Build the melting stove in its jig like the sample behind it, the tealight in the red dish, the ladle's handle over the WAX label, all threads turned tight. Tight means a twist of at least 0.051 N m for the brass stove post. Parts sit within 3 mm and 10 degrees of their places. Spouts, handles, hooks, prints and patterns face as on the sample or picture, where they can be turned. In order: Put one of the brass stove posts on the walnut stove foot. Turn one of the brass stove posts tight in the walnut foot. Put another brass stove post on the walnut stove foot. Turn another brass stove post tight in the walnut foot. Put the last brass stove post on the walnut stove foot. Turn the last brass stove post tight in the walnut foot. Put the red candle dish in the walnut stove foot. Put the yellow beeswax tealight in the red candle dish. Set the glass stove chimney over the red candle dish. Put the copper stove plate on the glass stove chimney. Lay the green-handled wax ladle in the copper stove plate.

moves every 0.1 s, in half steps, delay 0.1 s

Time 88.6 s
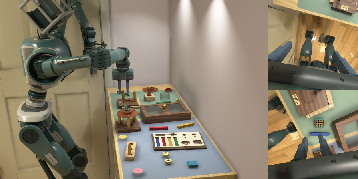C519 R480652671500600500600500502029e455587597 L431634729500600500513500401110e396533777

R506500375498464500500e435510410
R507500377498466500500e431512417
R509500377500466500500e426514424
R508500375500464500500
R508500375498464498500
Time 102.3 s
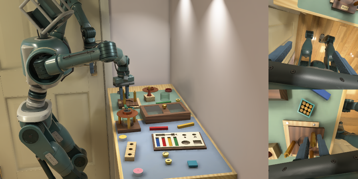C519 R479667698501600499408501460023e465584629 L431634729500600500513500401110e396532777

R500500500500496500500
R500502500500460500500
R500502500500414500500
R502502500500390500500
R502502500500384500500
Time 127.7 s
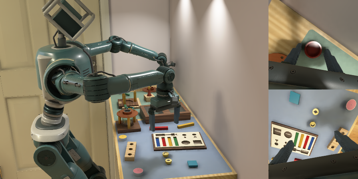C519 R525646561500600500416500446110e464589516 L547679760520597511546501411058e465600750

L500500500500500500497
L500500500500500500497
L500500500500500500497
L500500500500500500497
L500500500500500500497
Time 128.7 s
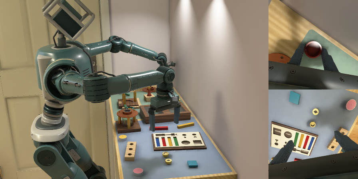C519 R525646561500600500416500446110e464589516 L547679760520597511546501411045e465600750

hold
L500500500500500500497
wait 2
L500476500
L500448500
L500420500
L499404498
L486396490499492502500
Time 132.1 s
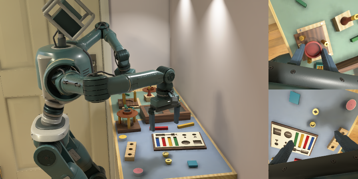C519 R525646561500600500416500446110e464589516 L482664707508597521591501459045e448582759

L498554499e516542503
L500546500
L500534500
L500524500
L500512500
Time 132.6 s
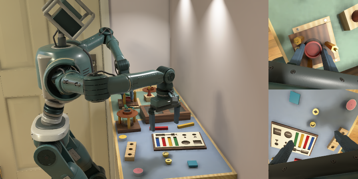C519 R525646561500600500416500446110e464588516 L482673707508597521591501458045e451589759

hold
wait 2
L500502500
L501506498
L501508498
L500508500
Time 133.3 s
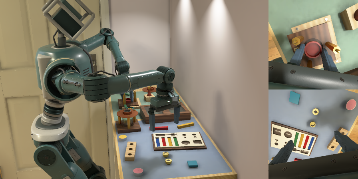C519 R525646561500600500416500446110e464588516 L482675707508597521591501458045e452590759

L500508500
L500506500e499510502
Le500510500
hold
L500500500
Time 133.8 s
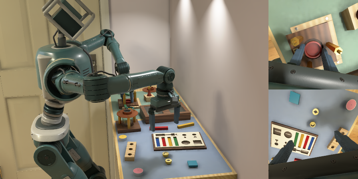C519 R525646561500600500416500446110e464588516 L482676707508597521591501458045e452591759

hold
L498500499500500500508
hold
L500500500
hold
L500496500
L500474500
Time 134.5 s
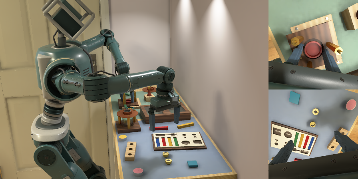C519 R525646561500600500416500446110e464588516 L482676707508597521591501458053e452591759

L500448500
L501420496
L500404487
L497412455498500501500
L498434418495498503500e548452452
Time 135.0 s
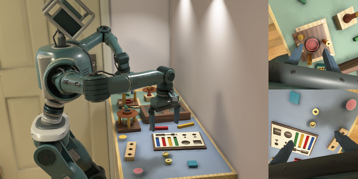C519 R525646561500600500416500446110e464588516 L482657705509597521591501458053e450583759

L497466391493498504500e574456426
L497490378493498504500
L496500374493500504500
L496502374493500502500
L497502372491498502500
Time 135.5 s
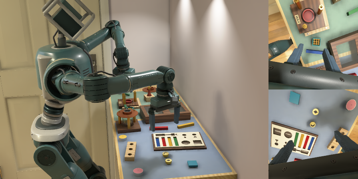C519 R525646561500600500416500446110e464588516 L481651671506599515591501459053e471575735

L496502374491498503500e555502393
L496502374493500504500e545500390
L498502374493500502500
L498502374491498502500
L498502374491498502500
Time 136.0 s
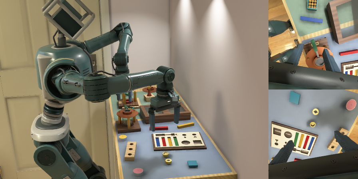C519 R525646561500600500416500446110e464588516 L480651640503600510592501460053e483577705

L496500374491500502500
L498502376493500502500
L498512380493498502500
L499526391491498502500
L500550425
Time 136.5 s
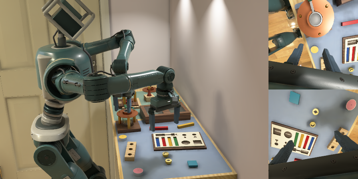C519 R525646561500600500416500446110e464588516 L479654604500600503592501462053e483583677

L502572459496500501500
L505574485
L505564497
L502548501499500498500
L500532500
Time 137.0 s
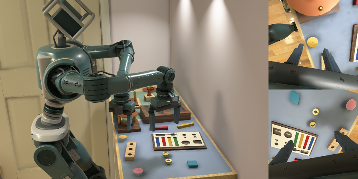C519 R525646561500600500416500446110e464588516 L479670599499600501592501462053e483593670

L500516500
hold
hold
hold
L499514504
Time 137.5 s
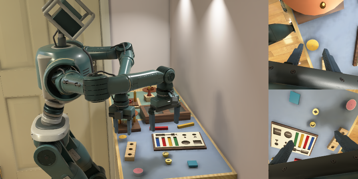C519 R525646561500600500416500446110e464588516 L479673599500600500592500462053e483594670

L498528506
L498530506
L499522502502500501500
L500512500
hold
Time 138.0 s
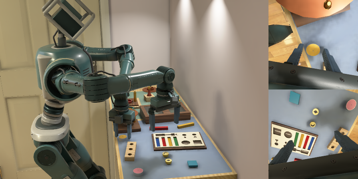C519 R525646561500600500416500446110e464588516 L479679600500600501592501462053e483597670

hold
L500500500500500500497
hold
L500500500500500500497
hold
L500500500500500500497
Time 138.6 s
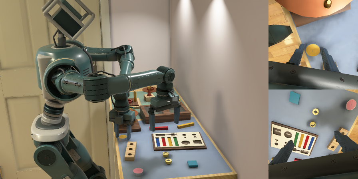C519 R525646561500600500416500446110e464588516 L479679600500600501592501462047e483597670

hold
L500500500500500500497
hold
L500500500500500500497
hold
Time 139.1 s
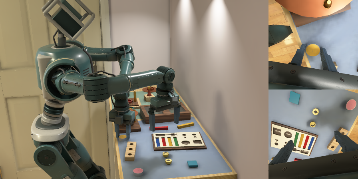C519 R525646561500600500416500446110e464588516 L479679600500600501592501462038e483597670

L500500500500500500497
hold
L500500500500500500497
hold
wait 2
L499474502
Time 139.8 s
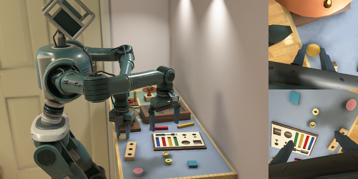C519 R525646561500600500416500446110e464588516 L479679600500600501592501462036e483597670

L499446502
L500420500
L499404502
L501398519
L502404542500502500500
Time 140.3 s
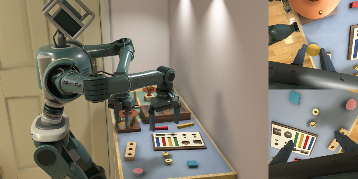C519 R525646561500600500416500446110e464588516 L479655603500600501592500462036e483586674

L504436576
L504472606
L504494618499500502500
L506500621
L505504623500502500500
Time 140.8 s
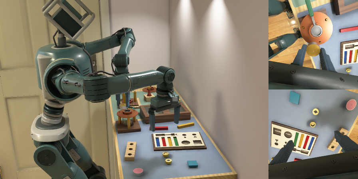C519 R525646561500600500416500446110e464588516 L480648628500600500592500461035e484580702

L503504622
L505504623
L505504623
L503504622501502502500
L503502622
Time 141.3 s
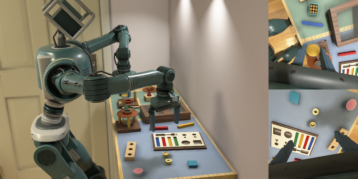C519 R525646561500600500416500446110e464588516 L481648664500600499591500459035e473582735

L505502623e421514602
L506502621e413516595
L506502621e405520586
L504504620502502501500e402524575
L503520609e411530559
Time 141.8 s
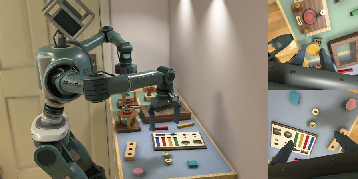C519 R525646561500600500416500446110e464588516 L482649697499600499591500458035e449587761

L503540593
L503562559
L502572528
L502568509
L501556502
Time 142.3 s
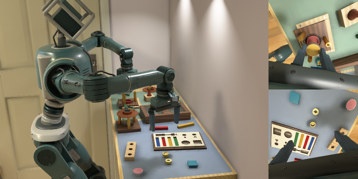C519 R525646561500600500416500446110e464588516 L483664708499600500591501458035e439596767

L500540500
L501526498
L501514498
hold
hold
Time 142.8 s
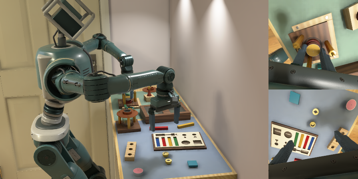C519 R525646561500600500416500446110e464588516 L483671707499600500591501458035e440599767

hold
L498504499
L499508498
hold
L500502500
hold
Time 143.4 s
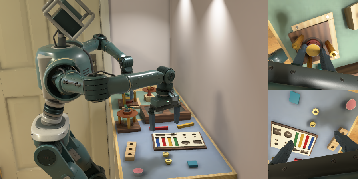C519 R525646561500600500416500446110e464588516 L482672707499600500591501458035e440599766

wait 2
L500504500
L500508500
L500510500
L500510500
L500510500
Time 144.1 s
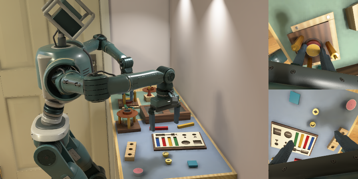C519 R525646561500600500416500446110e464588516 L482674707499600500591501458035e440600766

L500510500
hold
L500500500
hold
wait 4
L500500500500500500508
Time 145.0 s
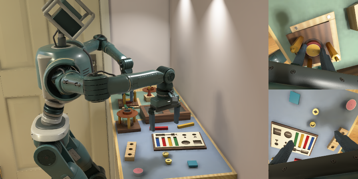C519 R525646561500600500416500446110e464588516 L482675707499600500591501458036e441600766

hold
hold
hold
L500498500
L500478500
L502452501
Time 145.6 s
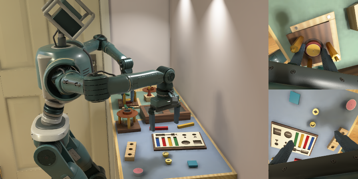C519 R525646561500600500416500446110e464588516 L482673707499600500591501458043e440599767

L504424501
L510408503
L541416510
L577438521499500502529
L603466527499498502500e544478478
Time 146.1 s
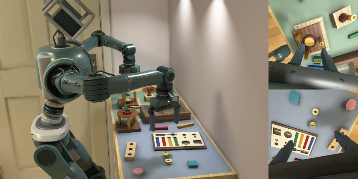C519 R525646561500600500416500446110e464588516 L491653710499600500591501458049e442593765

L612488530e552484472
L616500531501498498500e558492465
L616504531
L616504533501498498500
L610508531
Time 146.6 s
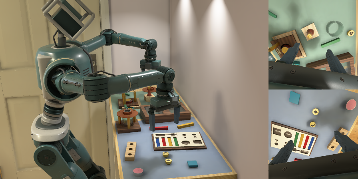C519 R525646561500600500416500446110e464588516 L522651718499600499592501460072e458591755

L593524526
L571544519
L542556513502498499500
L519558506
L506548502
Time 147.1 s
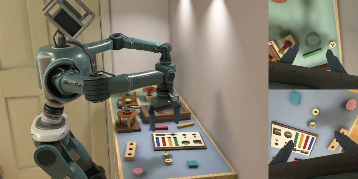C519 R525646561500600500416500446110e464588516 L539663722499600500592501461072e468597746

L502536501
L500520500
hold
hold
L498512501
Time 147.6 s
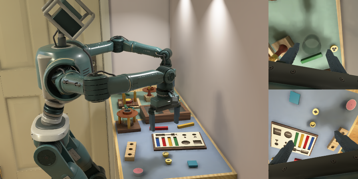C519 R525646561500600500416500446110e464588516 L539666722499600500592501461072e469599746

L493524502
L493532502501500498500
L496532499
L498526499
L501518498
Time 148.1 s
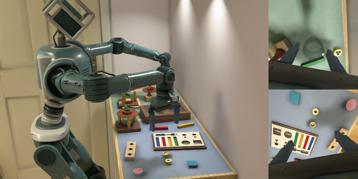C519 R525646561500600500416500446110e464588516 L538674722500600500592500461072e468603747

L500510500
hold
hold
L500500500500500500497
hold
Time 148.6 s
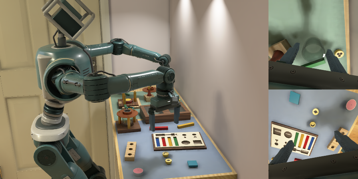C519 R525646561500600500416500446110e464588516 L537675722500600500592500461069e468603746

L500500500500500500497
hold
L500500500500500500497
hold
L500500500500500500497
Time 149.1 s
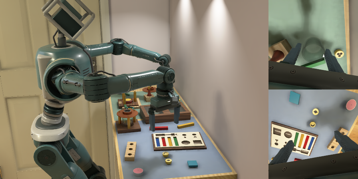C519 R525646561500600500416500446110e464588516 L537675722500600500592500461063e468603746

hold
L500500500500500500497
hold
L500500500500500500497
hold
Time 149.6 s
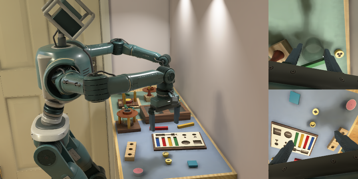C519 R525646561500600500416500446110e464588516 L537675722500600500592500461055e468603746

L500500500500500500497
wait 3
L500474500
L500446500
L500416500e494458505
L496400499e490448505
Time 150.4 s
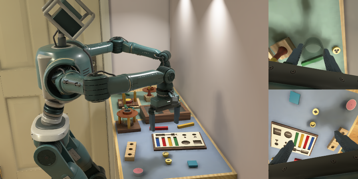C519 R525646561500600500416500446110e464588516 L538665722500600500592500461055e467598747

L479394494
L456402487
L423436479
L395474473499502502500
L384494469
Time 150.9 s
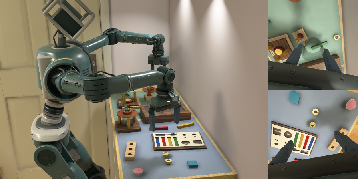C519 R525646561500600500416500446110e464588516 L519644717500600500592500460055e457589756

L383500467498502501500
L383502467e439500536
L384504467499502502500
L390522469
L406542474499502502500
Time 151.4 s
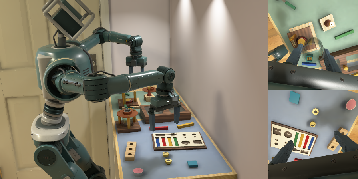C519 R525646561500600500416500446110e464588516 L488647709500600500591500459055e440590766

L441564482
L473574492
L492570498
L498558499e507512498
L501542498
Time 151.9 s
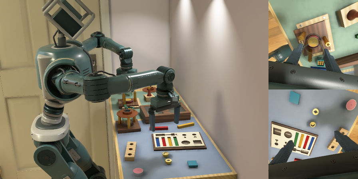C519 R525646561500600500416500446110e464588516 L482663707499600500591500459055e438596767

L502528499
L500514500
hold
hold
hold
L502508501
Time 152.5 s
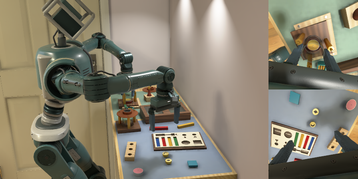C519 R525646561500600500416500446110e464588516 L482667707500600500591500459055e439597767

L501516502502500499500
L499516502
L500510500
L501506498
hold
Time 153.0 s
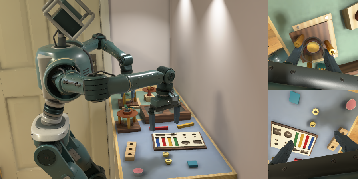C519 R525646561500600500416500446110e464588516 L483670707500600501591500459055e440598767

L500500500
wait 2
L500504500
L499508502
L498510501498500501500
L498508499
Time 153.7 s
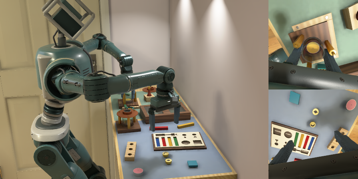C519 R525646561500600500416500446110e464588516 L482671707500600500591500458055e440599767

L500506500
hold
hold
L500502500500500500508
hold
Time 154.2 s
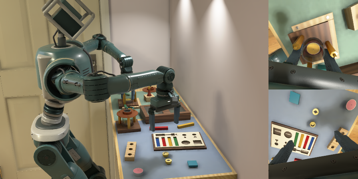C519 R525646561500600500416500446110e464588516 L482672707500600500591500459059e440599767

hold
hold
L500484500
L500460500
L503432505
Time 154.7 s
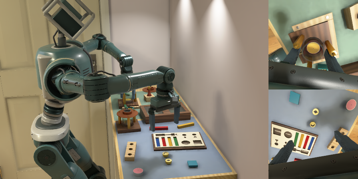C519 R525646561500600500416500446110e464588516 L482668707500600500591500459063e439598767

L509410513500498500500
L524416539500496500500
L543444573500492500500
L556474598500490500500e475496507
L563492609502490501500e486498504
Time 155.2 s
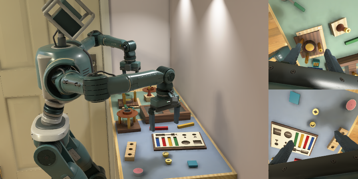C519 R525646561500600500416500446110e464588516 L491651722500600499593500463063e432594769

L563500609502490501500e498502501
L563502609500490500500e507502498
L565502609500490500500e516498494
L565500609502492499500
L564506607502492499500
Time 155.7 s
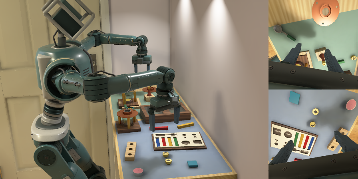C519 R525646561500600500416500446110e464588516 L508651751500600499596500472063e435594768

L561518604502490499500
L550540584502492499500
L533566552502494499500
L515578525502496501500
L506574508
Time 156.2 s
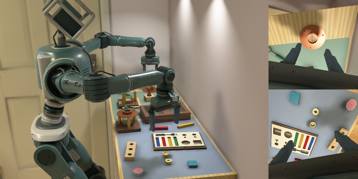C519 R525646561500600500416500446110e464588516 L519665770499600500598501478063e445598764

L502558501
L500542500
L500526500
hold
L500502500
